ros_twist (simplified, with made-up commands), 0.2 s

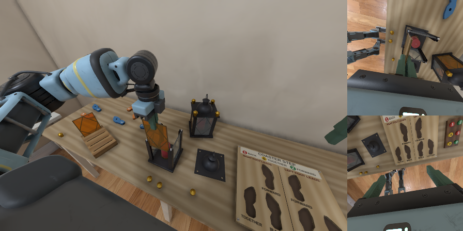R 438 -268 405, 0 0 -100, 0 -100 0, 110. L 425 217 285, 0 -4 -100, 100 -3 0, 3. Base. Head 23 40. Camera 172 32 591, 70 30 -65, 39 -92 0

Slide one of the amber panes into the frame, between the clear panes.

right_twist: {linear: {x: 0.000, y: 0.000, z: 0.000}, angular: {x: 0.00, y: 0.00, z: 0.00}}
right_gripper: {position: 0.110}
left_twist: {linear: {x: 0.000, y: -0.023, z: -0.136}, angular: {x: 0.14, y: 0.00, z: 0.00}}
left_gripper: {position: 0.000}
cmd_vel: {linear: {x: 0.000, y: 0.000}, angular: {z: 0.00}}
head: {pan: 0.00, tilt: 0.00}
